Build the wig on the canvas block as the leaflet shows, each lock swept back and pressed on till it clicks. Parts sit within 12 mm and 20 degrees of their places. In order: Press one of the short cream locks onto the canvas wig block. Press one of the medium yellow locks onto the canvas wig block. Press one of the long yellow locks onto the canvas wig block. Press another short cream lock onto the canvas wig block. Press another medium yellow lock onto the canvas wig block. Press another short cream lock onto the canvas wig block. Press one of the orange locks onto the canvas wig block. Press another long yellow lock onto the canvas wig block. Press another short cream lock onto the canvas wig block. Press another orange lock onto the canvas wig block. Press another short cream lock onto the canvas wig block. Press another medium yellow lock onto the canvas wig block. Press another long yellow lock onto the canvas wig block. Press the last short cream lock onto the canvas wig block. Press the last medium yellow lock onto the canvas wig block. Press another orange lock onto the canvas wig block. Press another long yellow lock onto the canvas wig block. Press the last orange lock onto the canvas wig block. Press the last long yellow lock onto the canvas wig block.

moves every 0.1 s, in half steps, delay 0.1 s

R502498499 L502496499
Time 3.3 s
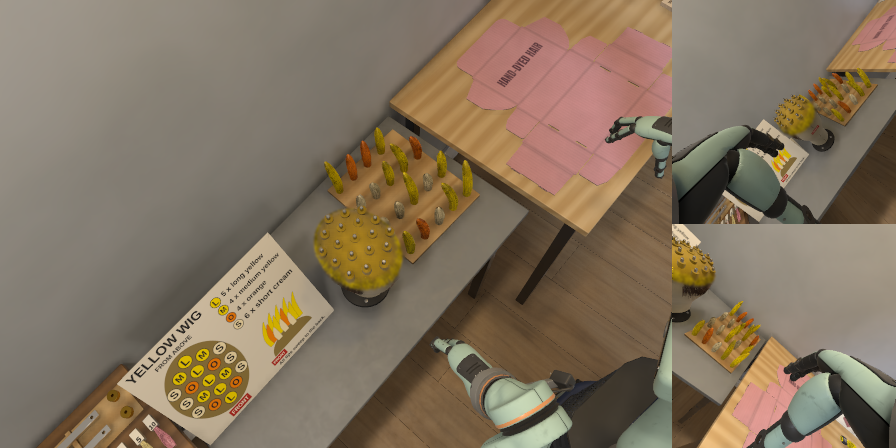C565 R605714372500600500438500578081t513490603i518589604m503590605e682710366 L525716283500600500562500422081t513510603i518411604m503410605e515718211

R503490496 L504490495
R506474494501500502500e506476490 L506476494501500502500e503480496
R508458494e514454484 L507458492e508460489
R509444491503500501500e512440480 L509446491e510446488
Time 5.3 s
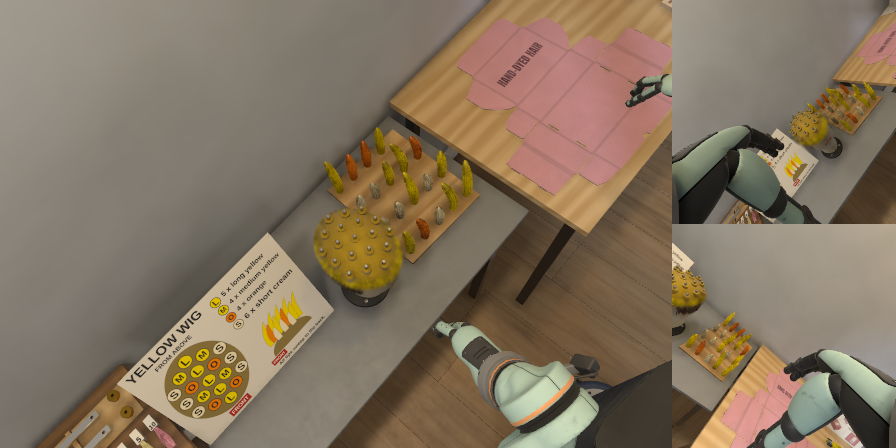C565 R605688372500600500438500578081t513490603i518589604m503590605e687677356 L524690283501600500562499422081t513510603i518411604m503410605e521687206

Ri501500500m501500500
Ri502500500
Rm502500500
hold
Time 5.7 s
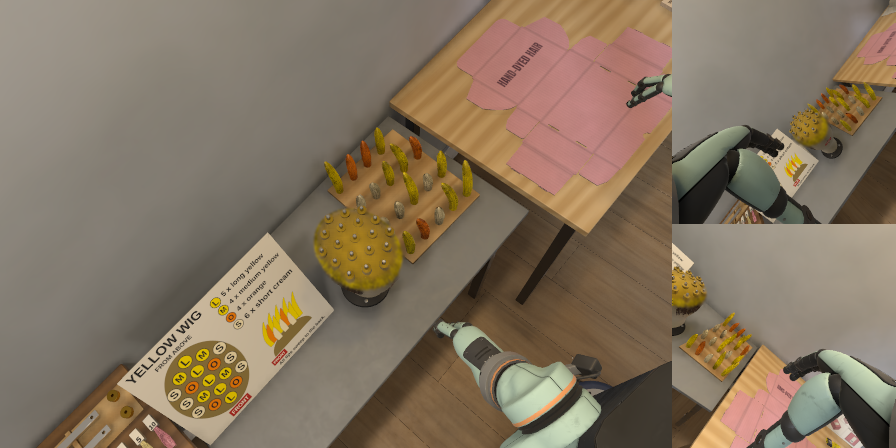C565 R605688372500600500438500578081t513490603i519589604m505590605e687677356 L524690283501600500562499422081t513510603i518411604m503410605e521687206

hold
hold
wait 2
R500498496498500501500
R495502491493498504500
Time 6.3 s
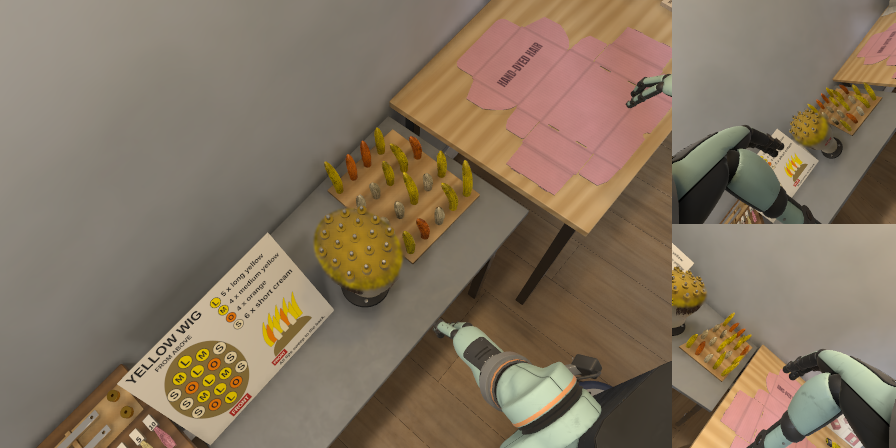C565 R605688371499600499438500578081t513490603i520589604m506590605e687677356 L525690283501600500562499422081t513510603i518411604m503410605e521687206

R489506483488498507500e497504504
R483510477483496511500e499504503
R479510468476496515500e500506504
R474512460468496517500e499510507
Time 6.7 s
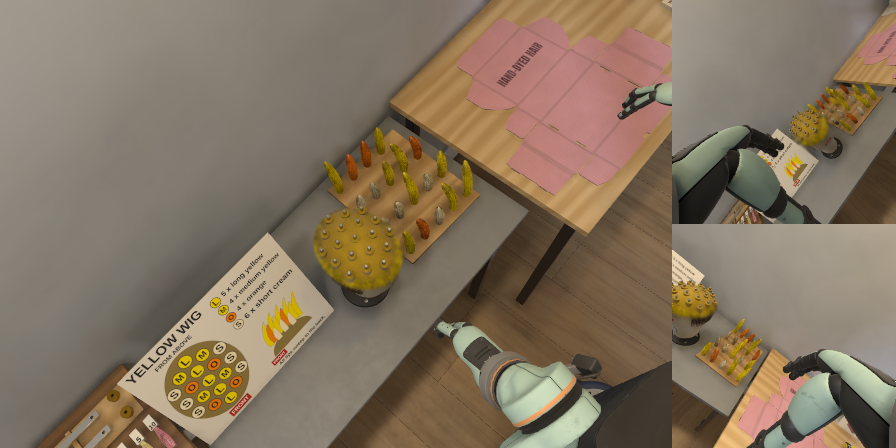C565 R601690366492599486435505576081t513490603i520589604m506590605e687678357 L525690283501600500562499422081t513510603i518411604m503410605e521687206

R469510451459498522500e498512510
R466508441451500524500e498514510
R465500435442502527500e501516511
R465490430431504528500e501518511
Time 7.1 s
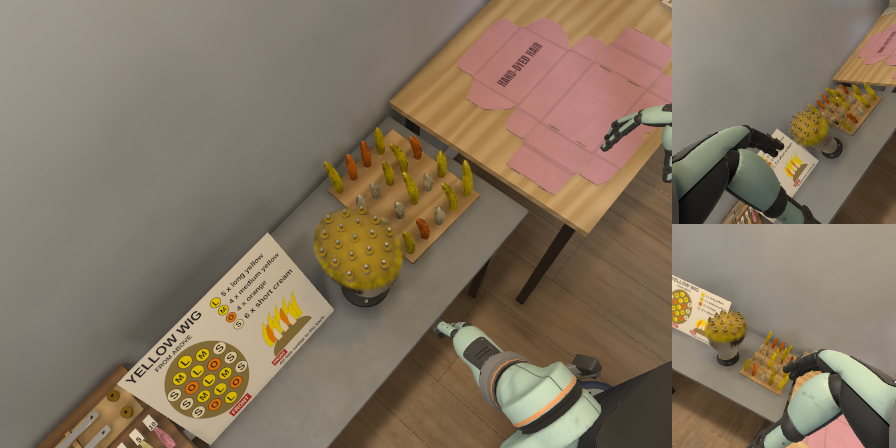C565 R593692353477585453433521571081t513490603i520589604m506590605e687681359 L524690283501600500562499422081t513510603i518411604m503410605e521687206

R464476429421508526500e499518512
R466464432411512525500e500522513
R470448439400516522500e503524514
R474434455391522517500e505524513
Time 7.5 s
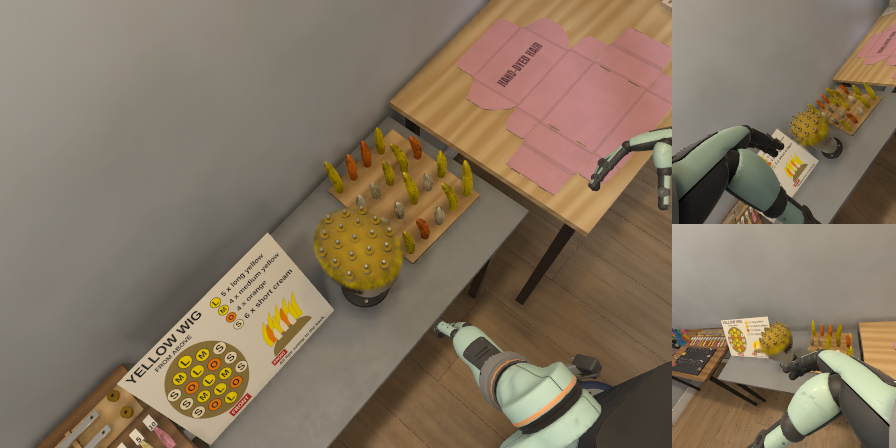C565 R585683337460534415433552553081t513490603i520589604m506590605e688685361 L524690283501600500562499422081t513510603i518411604m503410605e521687206

R474424477381526511500e507524512
R477422503371526505500e505526513
R479426532363528498500e505528513
R477436558360528493500e502526512
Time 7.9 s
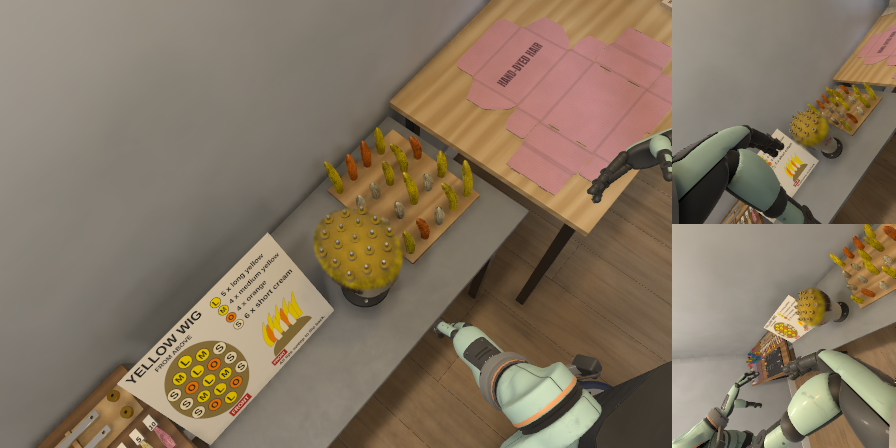C565 R578664338442455432437578501081t513490603i520589604m506590605e689689364 L525690283501600500562500422081t513510603i518411604m503410605e521687206

R474452575358528490500e493524513
R469474582358528485500e489522513
R466500581358526481500e478522514
R465532575361526477500e474522514
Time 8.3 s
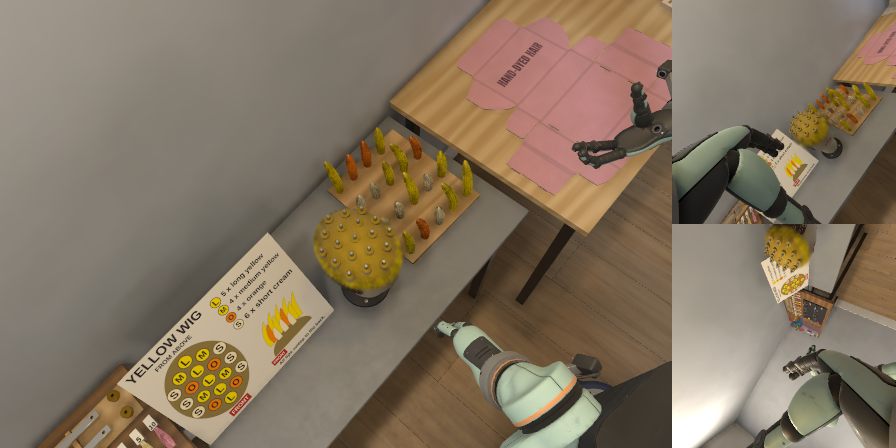C565 R570658358428432514440552439081t513490603i520589604m506590605e687694366 L525689283500600500562500422081t513510603i518411604m503410605e521687206

R471566565364526471500e475522513
R478598548369524463500
R489616526376524460500e481520510
R501626502384522458500e482520509
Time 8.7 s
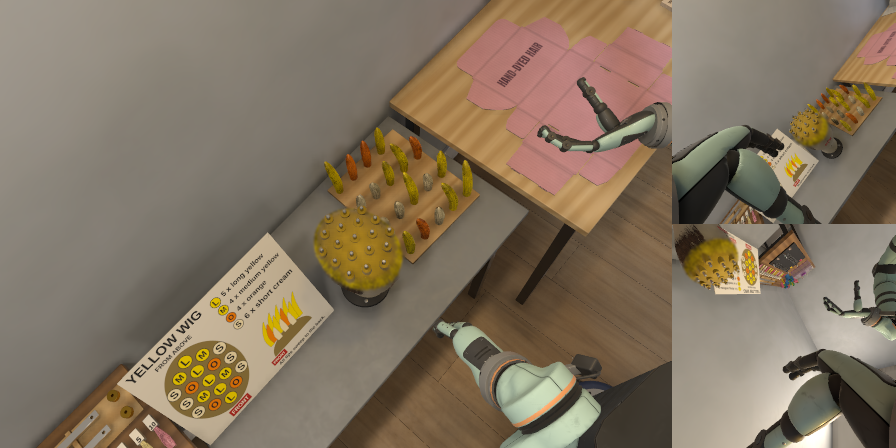C565 R565680371426498567433497426081t513490603i520589604m506590605e683698368 L524690283501600500562500422081t513510603i518411604m503410605e521687206

R515626481391522454500e482522509
R527620465401520451500e484522508
R536612453410518451500e486522508
R543596445422518451500e489520508
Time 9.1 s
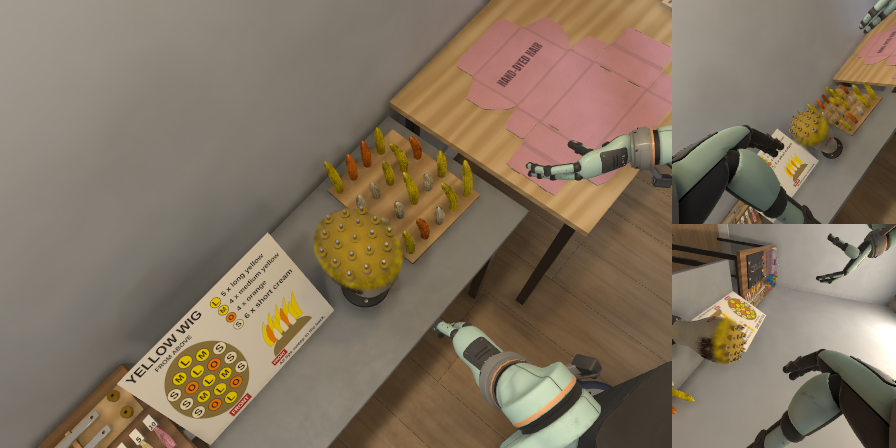C565 R571710364449570551417476449081t513490603i520589604m506590605e680703370 L524690283501600500562500422081t513510603i518411604m503410605e521687206

R548578442432516453500e488520507
R548562445442512456500e489518506
R545548449454510461500e488514504
R542536455464508467500e490512503
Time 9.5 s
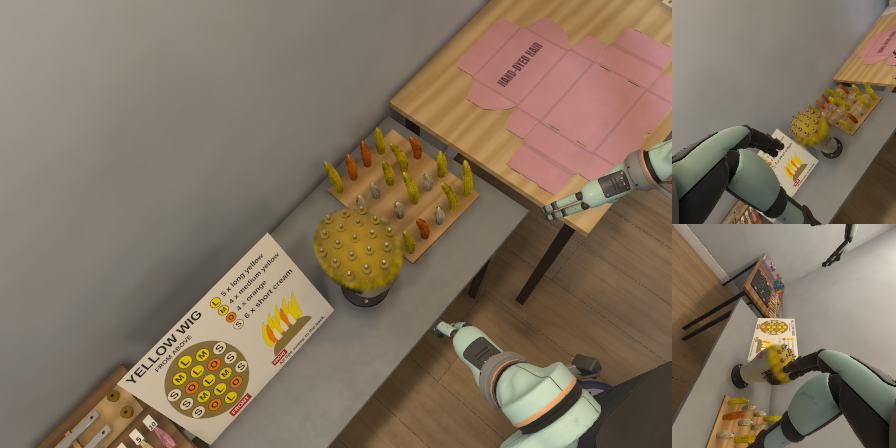C565 R582726351481597517406488467081t513490603i520589604m506590605e679707371 L524689283501600500562500422081t513510603i518411604m503410605e521687206

R537524462471506472500e490512503
R531516472479504477500e492508502
R520508482485502485500e496506502
R510502490492500493500e496506502
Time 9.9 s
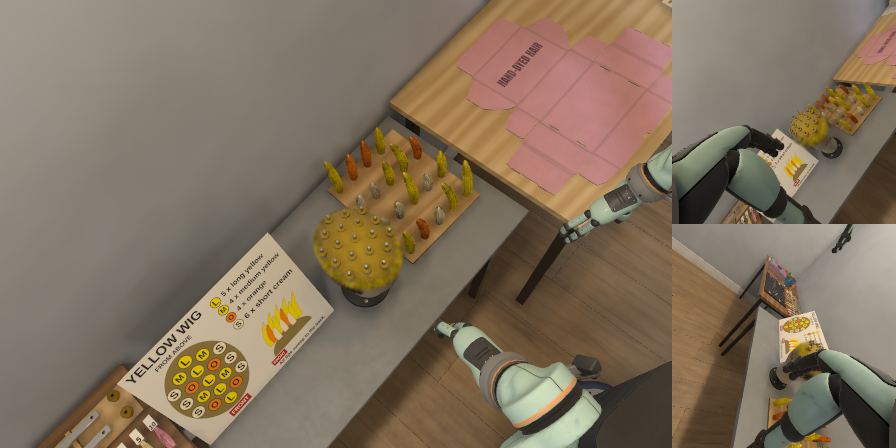C565 R589731344499600501404499472081t513490603i520589604m506590605e678708372 L524690283501600500562500422081t513510603i518411604m503410605e521687206

R506498494498500496500
hold
hold
R502498499
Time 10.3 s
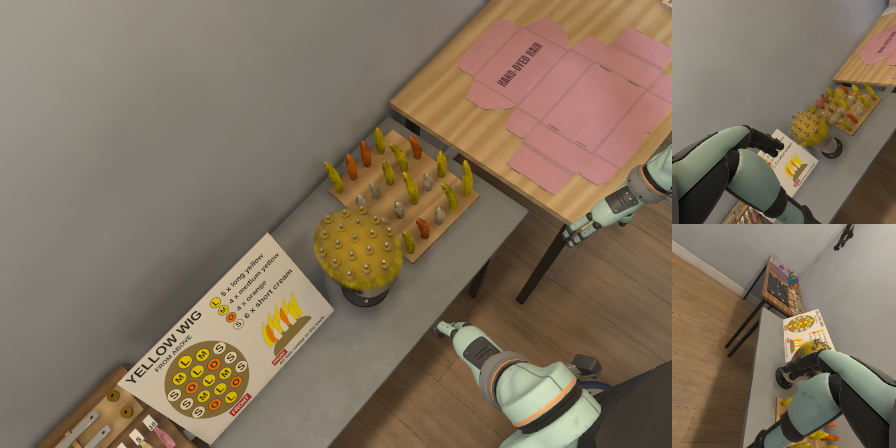C565 R589731344500600500404500472081t513490603i520589604m506590605e678708372 L525689283501600500562500422081t513510603i518411604m503410605e521687206

hold
hold
R502496499
hold
R504496498
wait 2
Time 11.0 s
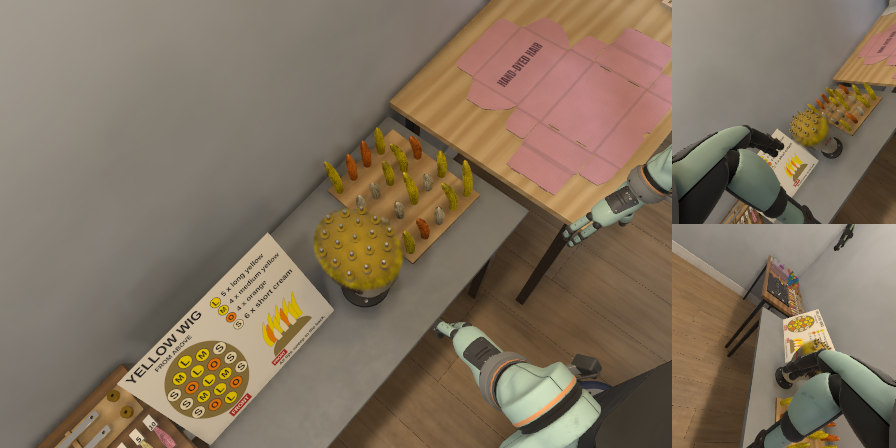C565 R589731344500600500404500472081t513490603i520589604m506590605e678708372 L525690283501600500562500422081t513510603i518411604m503410605e521687206

hold
B505501502
B514501505
B523502508
B531504512
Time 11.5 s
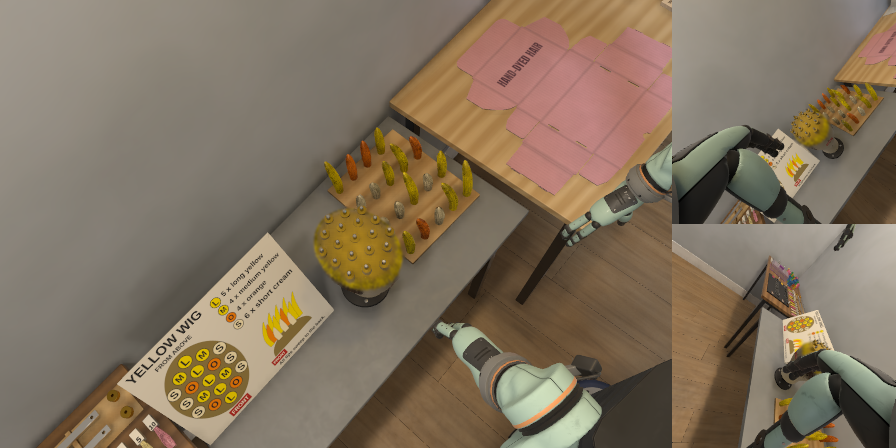C565 R587730345500600501404500471081t513490603i520589604m506590605e672708376 L522689284500600500563500423081t513510603i518411604m503410605e518687209

L496500505500500500500 B539505515
B546505517
B551506519
B556507520
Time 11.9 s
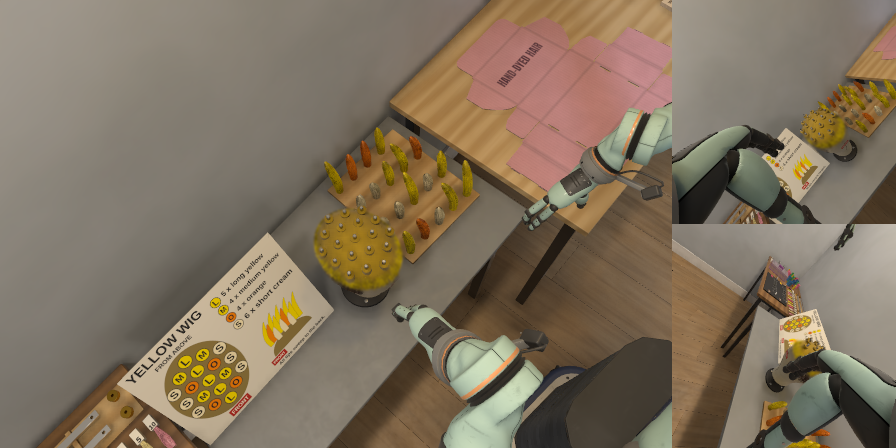C565 R568731356500600500406500466081t513490603i520589604m506590605e651708391 L507690291500600500567500426081t513510603i518411604m503410605e505687216

B559507522
B561507523
B562507523
B561507523
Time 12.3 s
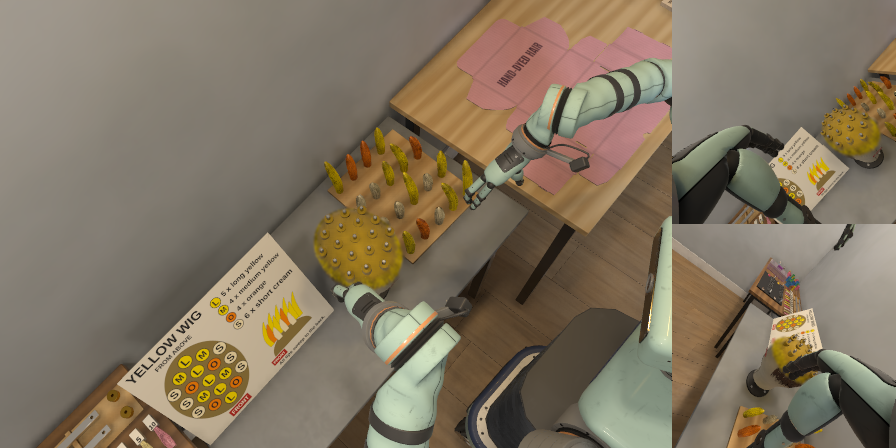C565 R541731369500600500408500460081t513490603i520589604m506590605e622708410 L485690300500600500572500430081t513510603i518411604m503410605e489687225

B559507522
B556507520
B551506519
B545505517
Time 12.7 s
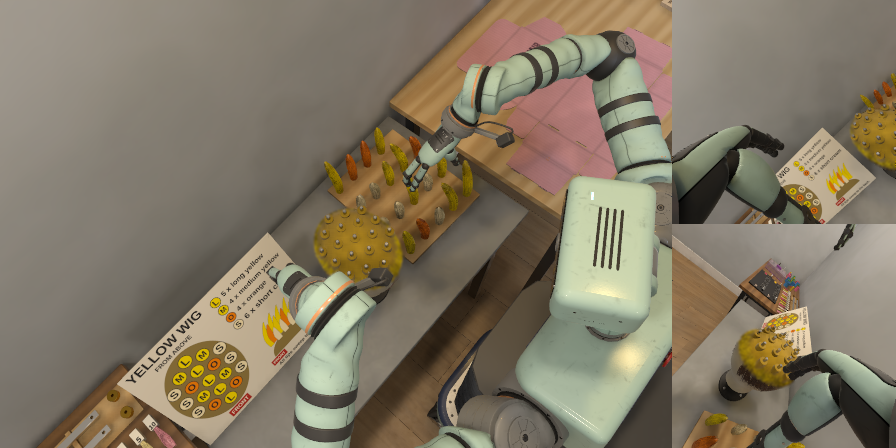C565 R515731380500600500411500454081t513490603i520589604m506590605e594708425 L462690308500600500576500435081t513510603i518411604m503410605e472687232

B538505514
B531504511
B523502508
B514501505
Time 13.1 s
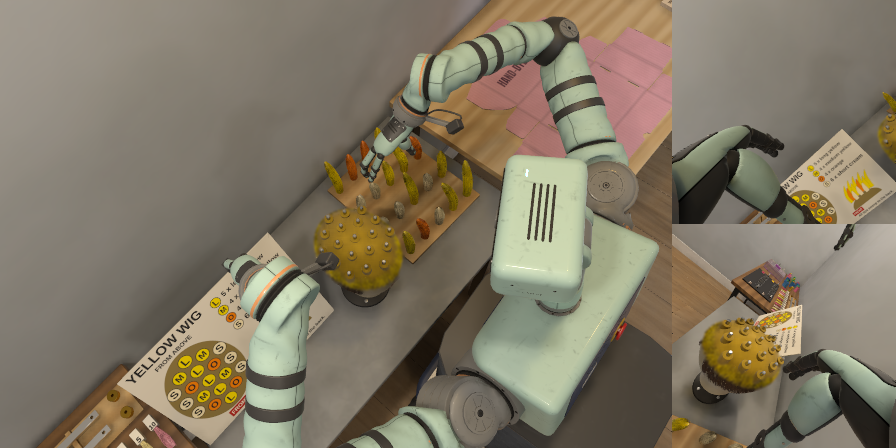C565 R498731386500600500413501450081t513490603i520589604m506590605e577708433 L448690311500600500579500438081t513510603i518411604m503410605e463687235

hold
hold
hold
hold
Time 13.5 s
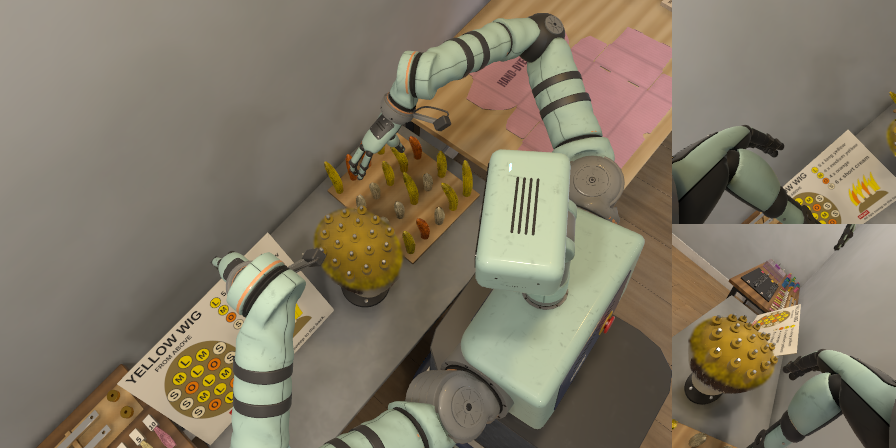C565 R496730386500600500414500450081t513490603i520589604m506590605e576708434 L447689311500600500579500439081t513510603i518411604m503410605e462687236

hold
hold
hold
hold
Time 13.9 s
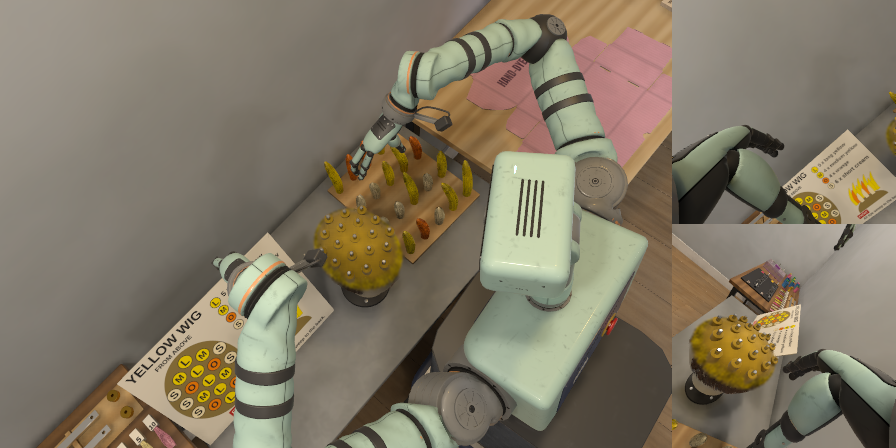C565 R495731386500600500414500450081t513490603i520589604m506590605e575708434 L447690312500600500579500439081t513510603i518411604m503410605e462687236

hold
E492510
E473535
E447569
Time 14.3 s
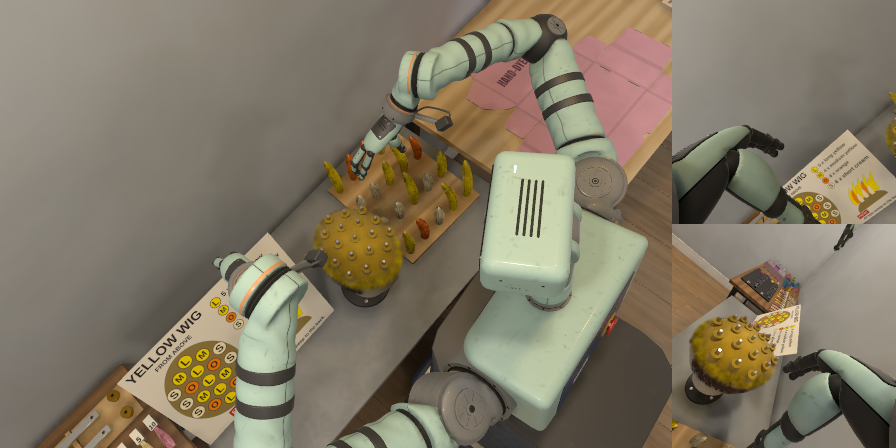C565 R496731386500600500413500450081t513490603i520589604m506590605e575708434 L447689312500600500579500439081t513510603i518411604m503410605e462687236

E423599
R502498499 E410616
E411614
E427594
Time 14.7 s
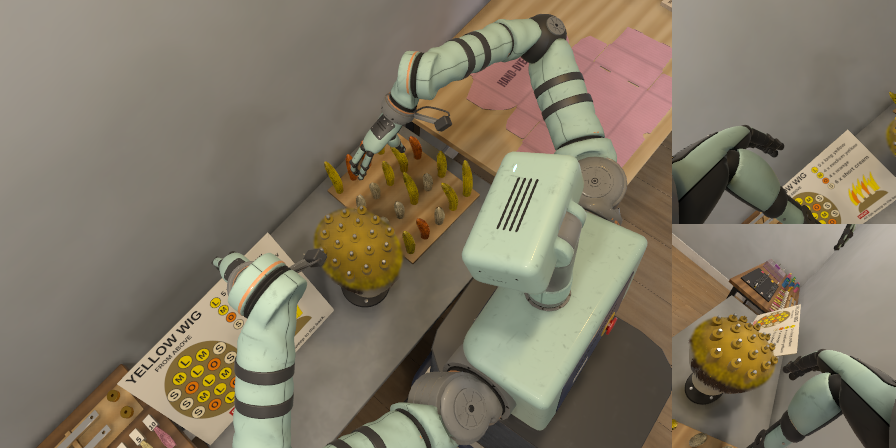C565 R496731386500600500413500450081t513490603i520589604m506590605e575708434 L447689312500600500579500439081t513510603i518411604m503410605e462687236

E453560
hold
hold
hold
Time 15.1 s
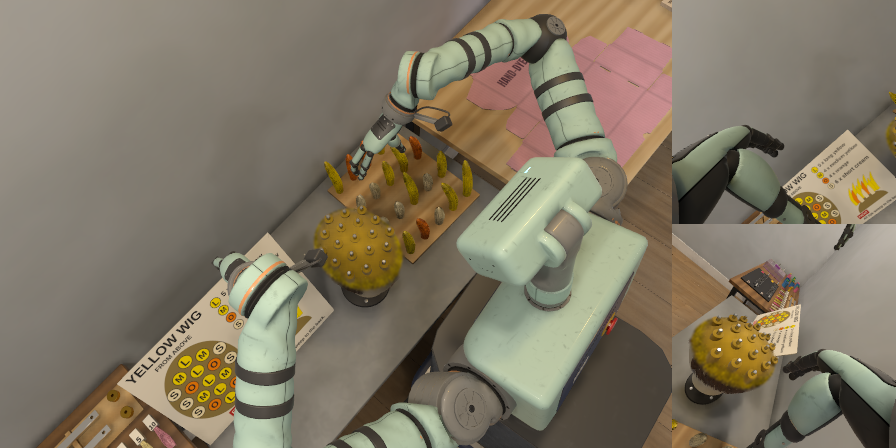C565 R496731386500600500413500450081t513490603i520589604m506590605e575708434 L447689312500600500579500439081t513510603i518411604m503410605e462687236

hold
hold
hold
R499510504t500502501i500495501m500498500
R492528511t500507501i500490501m500492500
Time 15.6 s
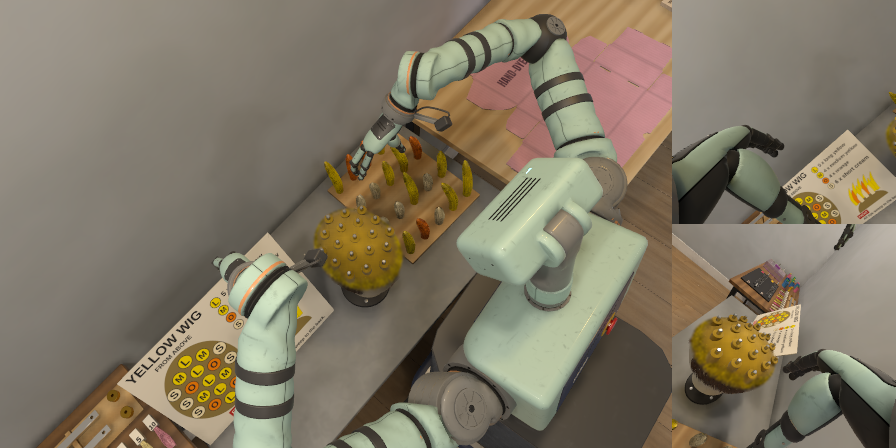C565 R495732387500600500414500450081t513490603i520587605m506589605e575709434 L447689312500600500579500439081t513510603i518411604m503410605e462687236

R484548523500502500500t500512501i500486501m500488500
R475564534500504500500t500512501i500488500m500488500
R468578542500508500500i500489500m500488500
R467586543500508500500t500505499i500489500m500488500
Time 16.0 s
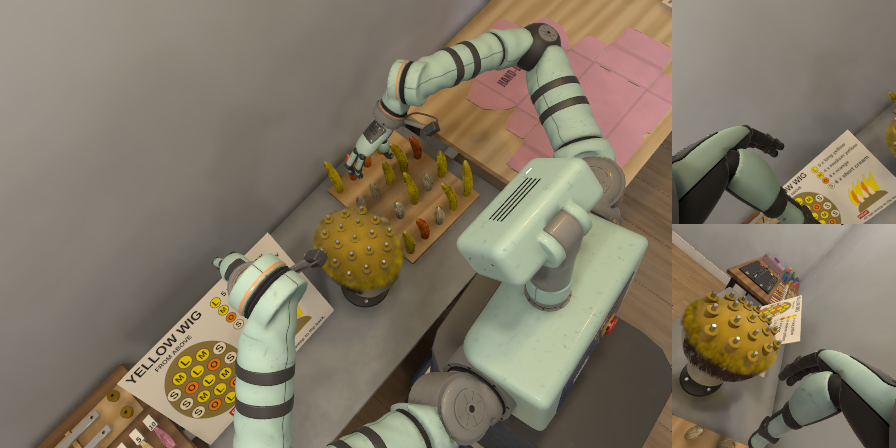C565 R489746394501600500412501453057t513503606i520571606m505575605e574718435 L447689312500600500579500439081t513510603i518411604m503410605e462687236

R467590540501508501500t500503498i500489500m500488500
R470592537501510501500t500507499i500495500m500489500
R474596533500510503500t500510500i500495500m500495500
R478598529500508503500t500511500m500496500
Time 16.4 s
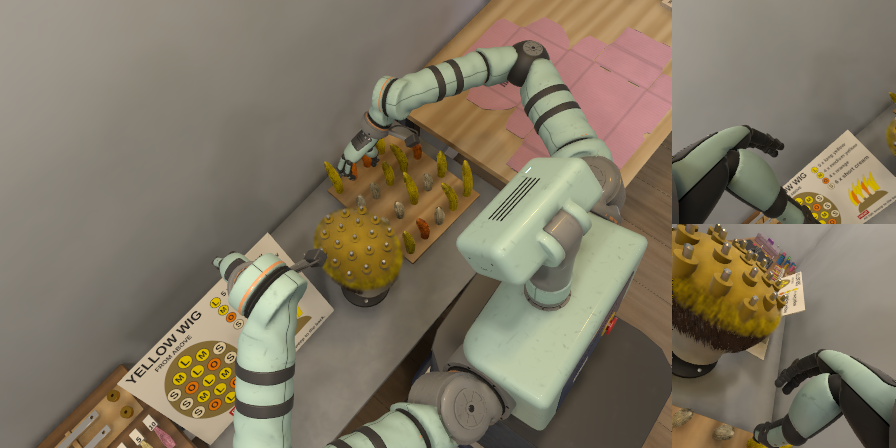C565 R482767402501600500409500458039t513510605i520562606m505562605e572730435 L447689312500600500579500439081t513510603i518411604m503410605e462687236

R485592522501508501500t500504499i500495499m500497499
R490582516t501519495i499489497m499488496
R495562509t500503500i500501500m500499500
R499540504t500510499i500497500m500497500
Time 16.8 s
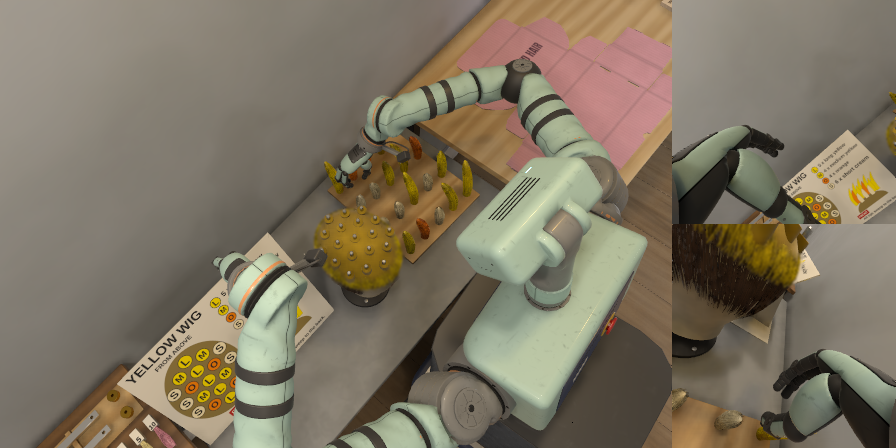C565 R479785406500600500408500462017t513524603i519554604m505554603e571741434 L447689312500600500579500439081t513510603i518411604m503410605e462687236

R501518499t499495502i501505501m500505502
hold
hold
Ri500502500
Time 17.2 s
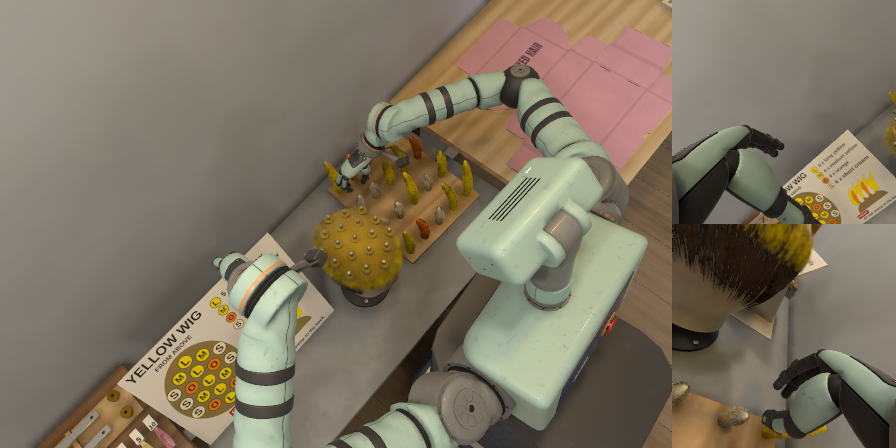C565 R479788406500600500408500462026t512520604i520559605m505559605e571742433 L447689312500600500579500439081t513510603i518411604m503410605e462687236

hold
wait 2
R503494500
hold
R501496499
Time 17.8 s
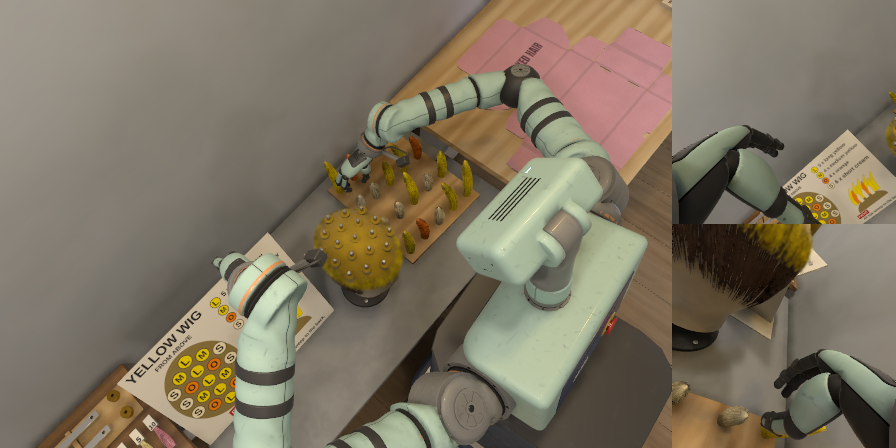C565 R479788406500600500408500462027t512519605i520560605m505559605e571742434 L447689312500600500579500439081t513510603i518411604m503410605e462687236

R501498499
hold
R503504500
R503514500500502500500
R504528498
R504546498500502500500
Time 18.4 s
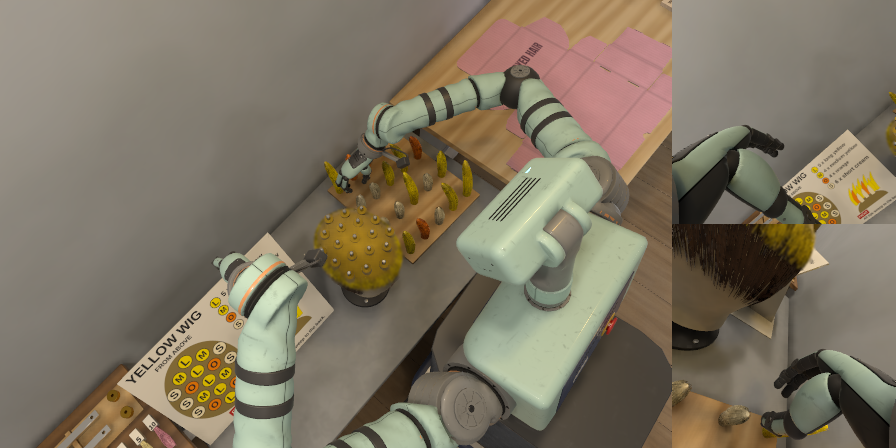C565 R479790406500600500407500462027t512519605i520560605m505559605e571744433 L447689312500600500579500439081t513510603i518411604m503410605e462687236

R504558498500502500500
R504564498500502500500
R506558497500502500500t500501500i500499500m500499500
R504544493t501507499i500498500m500497499
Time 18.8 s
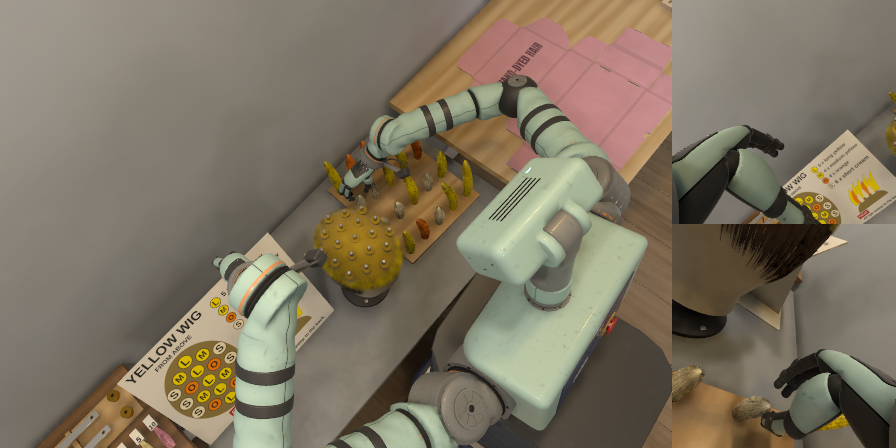C565 R480804406501600500407501464027t512519605i520560605m505559605e572752431 L447689312500600500579500439081t513510603i518411604m503410605e462687236

R503528494t500503500i500499500m500498500
Rt501504499i500499500m500498500
Rt501512497i499494499m500494498
Rt501500500i500501500m501500500
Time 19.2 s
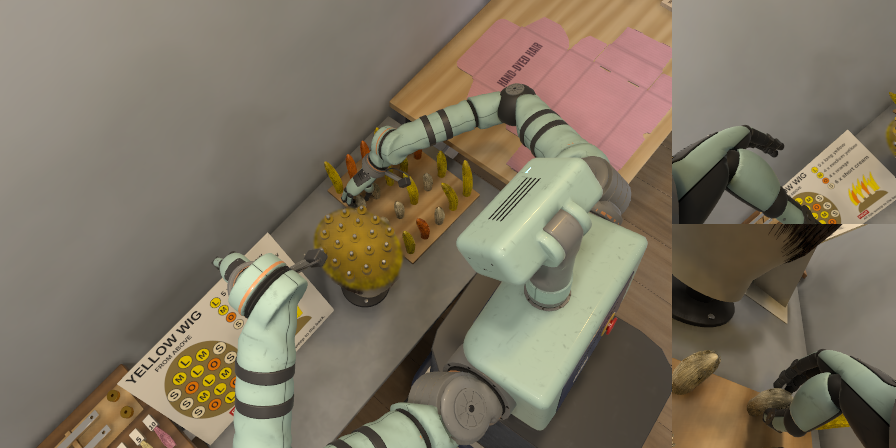C565 R480809405501600500407501464020t513524604i520558605m505556605e571754430 L447689312500600500579500439081t513510603i518411604m503410605e462687236

Rt500505499i500497499m500498499
Rt501513496i499493498m500494498
Rt502521492i499489497m499490496
Rt502519493
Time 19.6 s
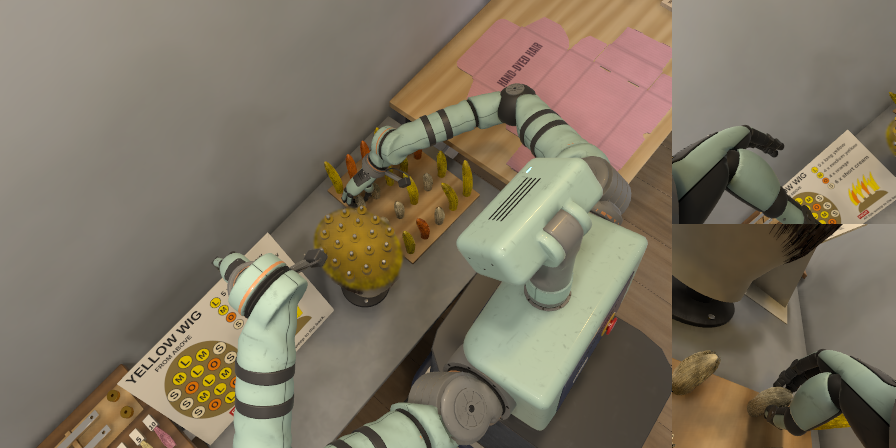C565 R480809405501600500407501464015t513528603i520557605m505554604e571754430 L447689312500600500579500439081t513510603i518411604m503410605e462687236

R501490499t502519492i499489497m500491496
R503476497t502519493i498488497m500491497
R504452498
R507430498
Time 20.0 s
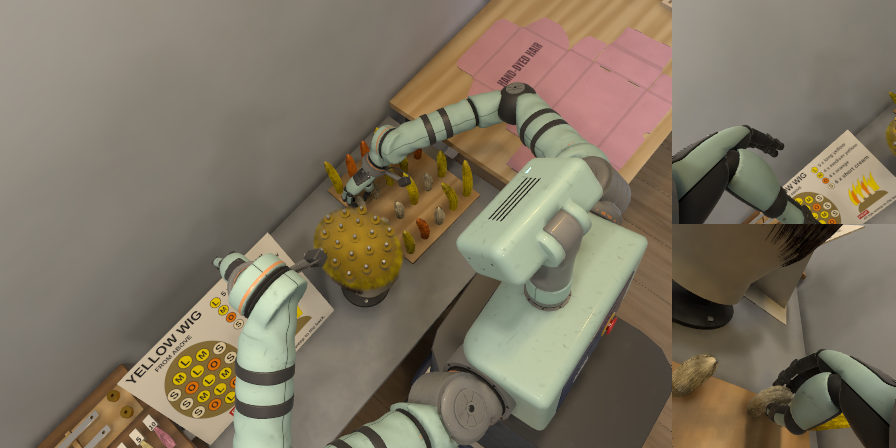C565 R480806405501600500407500464014t513529603i520556605m505553604e572751431 L447689312500600500579500439081t513510603i518411604m503410605e462687236

R514412494500498500500
R518398490499490501500
R521394484497482500500
R522394477499476499500
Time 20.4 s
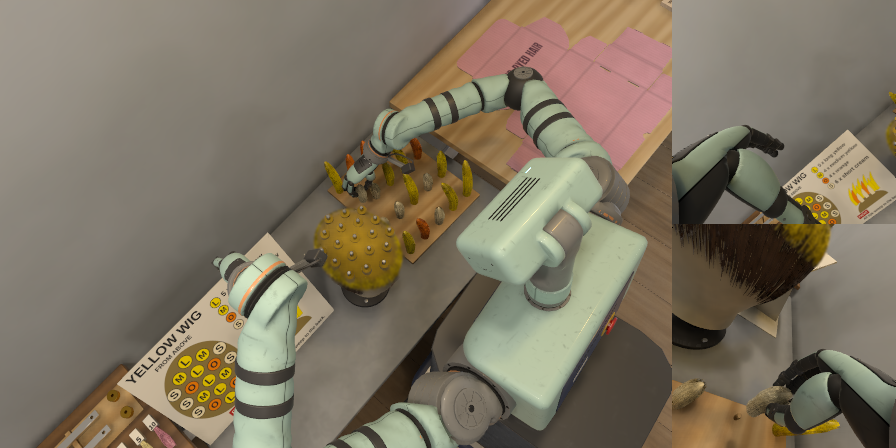C565 R483786403500600500409500459013t513529603i520556605m504553605e574740435 L447689312500600500579500439081t513510603i518411604m503410605e462687236

R520394467499472499500
R519398460499470499500
R516400454497470500500
R512404447497470500500
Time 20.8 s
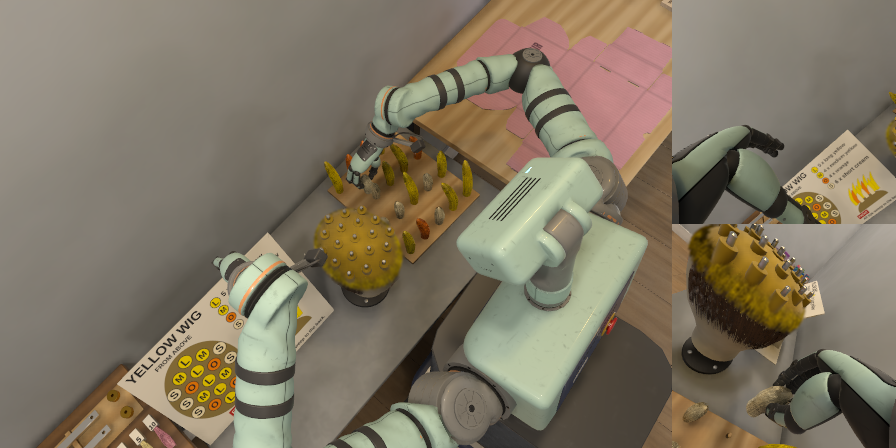C565 R487764396500600499419500442013t513529603i520556605m504553605e572729435 L447689312500600500579500439081t513510603i518411604m503410605e462687236

R506406439499470499500
R501410435499474499500
R494418434500482500500 L501498499
R487428435499490501500
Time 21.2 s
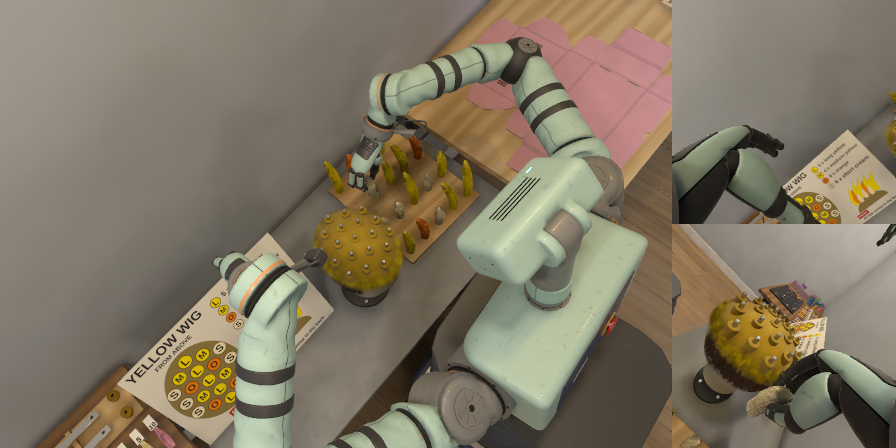C565 R488745383501600499432500426013t513529603i520556605m504553605e563719432 L447689312500600500579500439081t513510603i518411604m503410605e462687236

R483448445
R482478464
R487494482
R494498494
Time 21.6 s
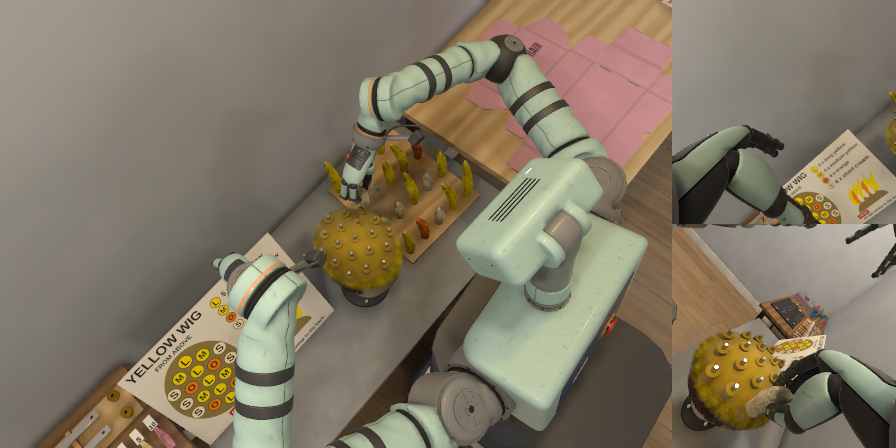C565 R484737373501600498435499424013t513529603i520556605m504553605e556714429 L447690311500600500579500439081t513510603i518411604m503410605e462687236

hold
hold
hold
hold
R500502506494500497500
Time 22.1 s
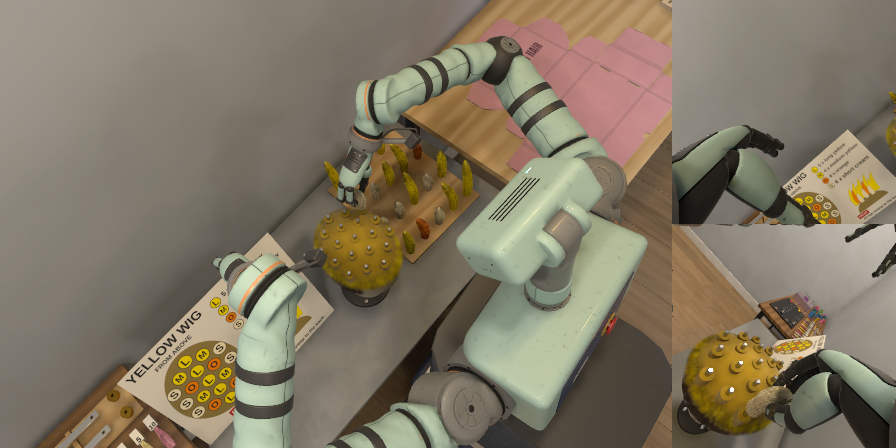C565 R484737372501600498434499425013t513529603i520556605m504553605e556715429 L447690312500600500579500439081t513510603i518411604m503410605e462687236

R499506510490500496500
R500510506493500496500
R501510501
R503510500
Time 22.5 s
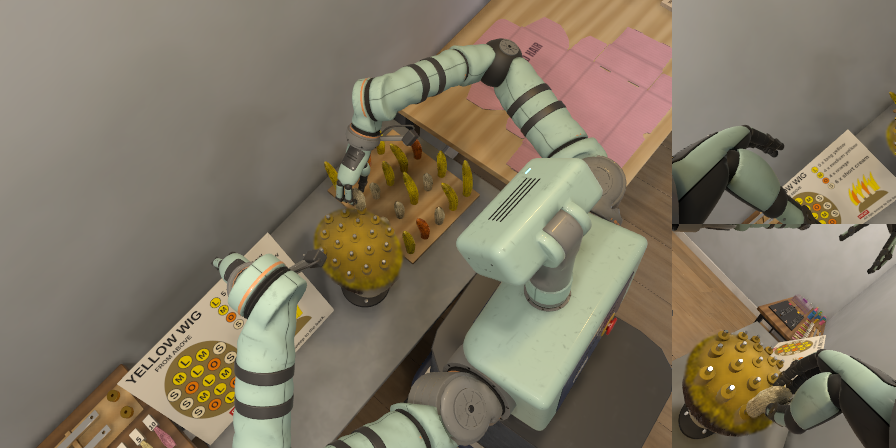C565 R483739373504600493434497425013t513529603i520556605m504553605e556717429 L447690312500600500579500439081t513510603i518411604m503410605e462687236

R504510498
hold
hold
hold
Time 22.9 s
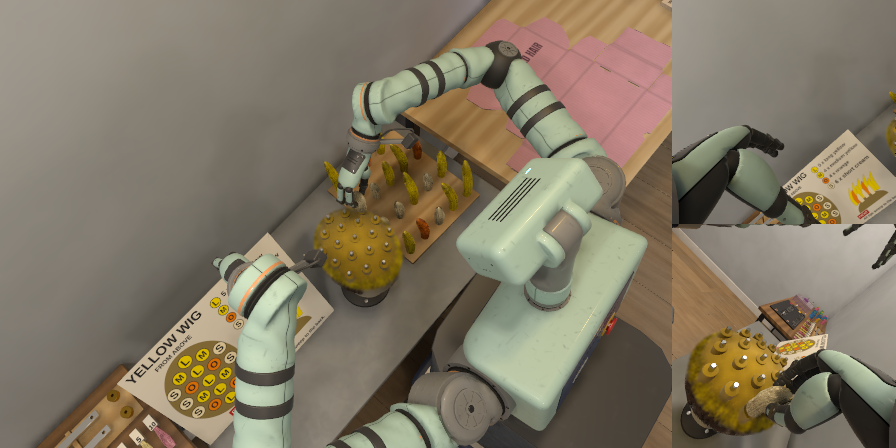C565 R483741373504600493434497425013t513529603i520556605m504553605e556718429 L447690312500600500579500439081t513510603i518411604m503410605e462687236

R503504500t501519492i498487496
R503510500
hold
R503500500
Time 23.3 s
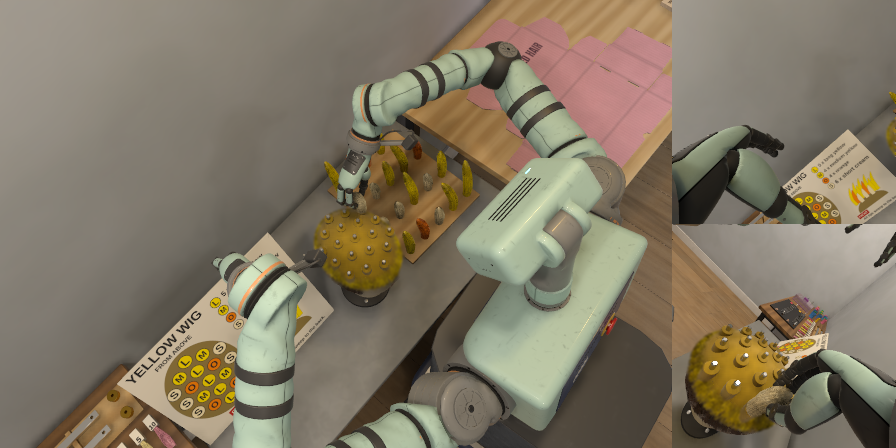C565 R483742373503600493434497425013t513529603i520556605m504553605e556719429 L447690312500600500579500439081t513510603i518411604m503410605e462687236

hold
hold
hold
R503498500t501514495i499490497m500493497
Rt500505498i500497499m500498499
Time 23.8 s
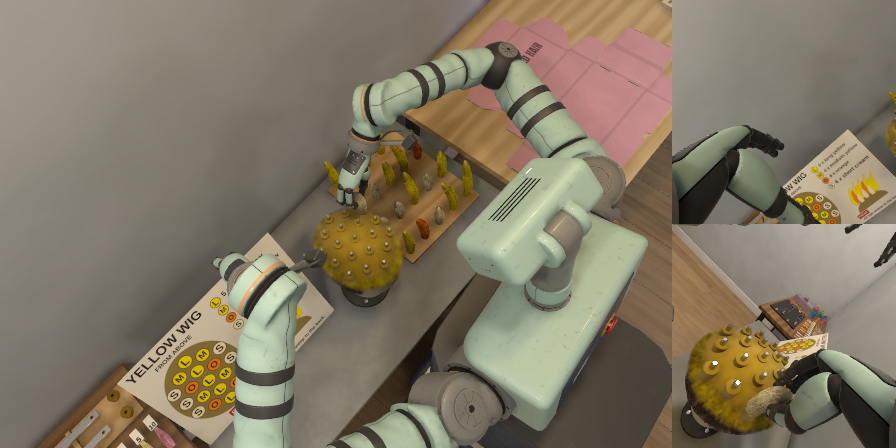C565 R483742373503600493434497425013t513529603i520556605m504553605e556719429 L447690312500600500579500439081t513510603i518411604m503410605e462687236

Rt500499500i500501500m500501500
Rt500499500
Rt500499500i499502500m500502500
Rt500499500m500502500
R503496500
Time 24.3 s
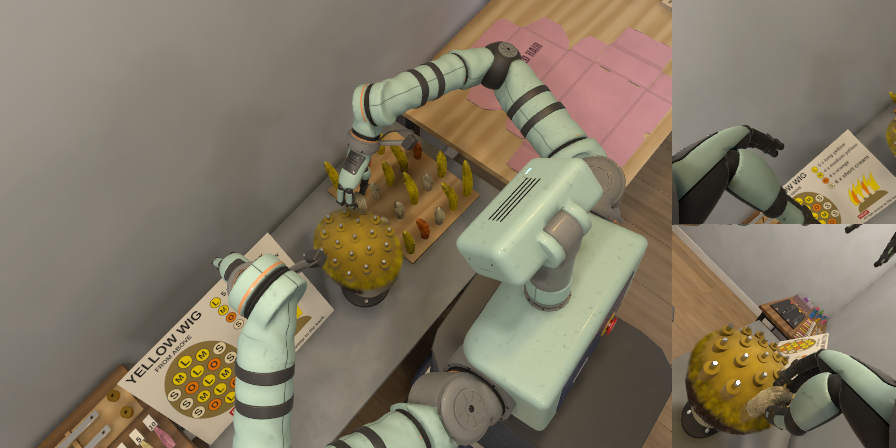C565 R483742373504600493434497425018t512526604i520559605m504555605e556719429 L447690312500600500579500439081t513510603i518411604m503410605e462687236

R501486499i500501500
R501472499
R501454499t500497500i500499500
R501442499t500496500i500498500m501501500
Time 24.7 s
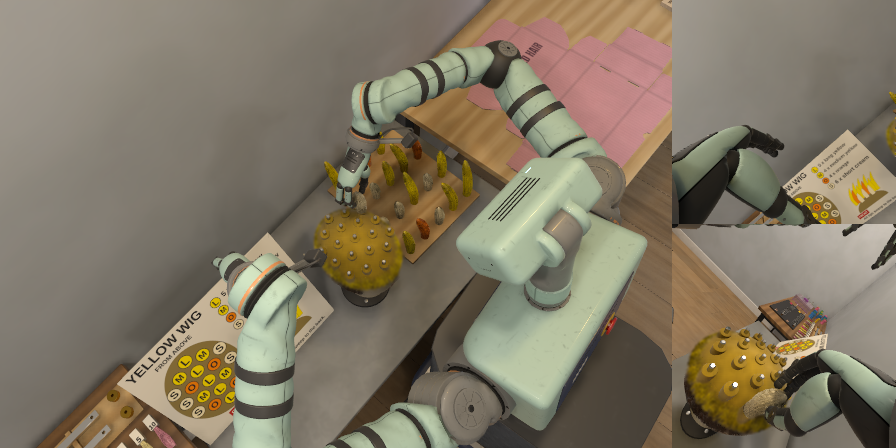C565 R483738373504600493434497425020t512526604i520560605m504556605e556716429 L447690312500600500579500439081t513510603i518411604m503410605e462687236

R501436499t500496500
R500434497t500498500
R500446497t500499501
R501464499
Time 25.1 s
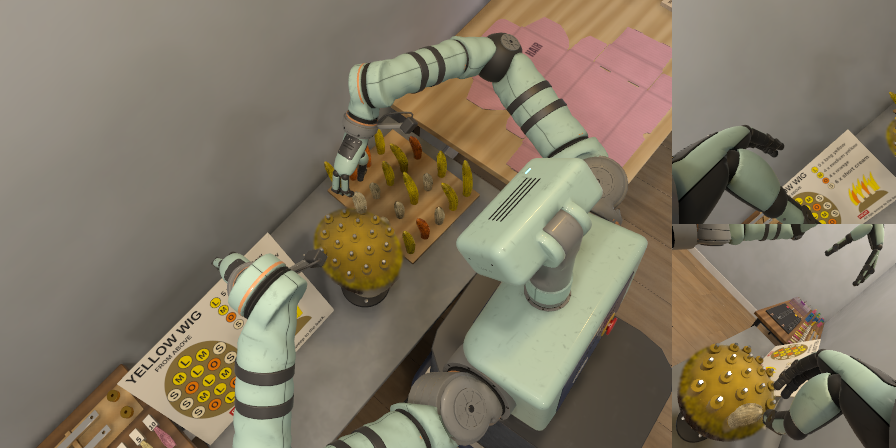C565 R483725373504600493434497425023t512522604i520558605m505557605e554708426 L447690312500600500579500439081t513510603i518411604m503410605e462687236

R503482500
R503492500
hold
hold
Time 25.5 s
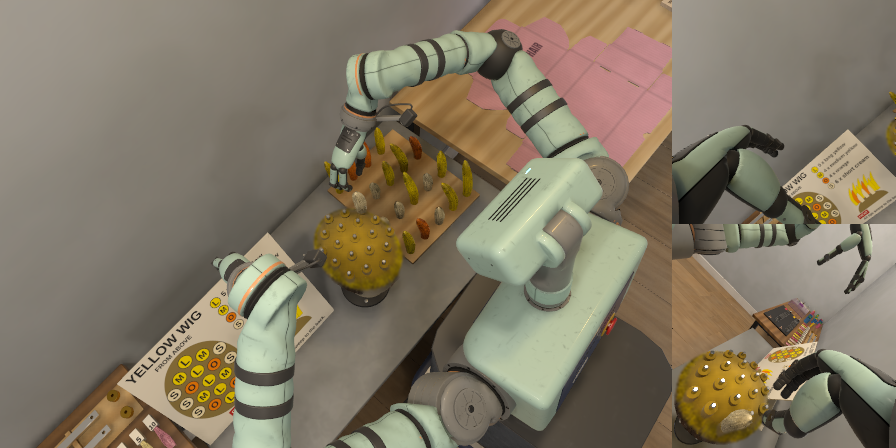C565 R482722373504600493434497425023t512521605i520558605m505557605e554707426 L447690312500600500579500439081t513510603i518411604m503410605e462687236

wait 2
R503508500
R503520500501500501500
R504536498506498503500
R504550498507498504500
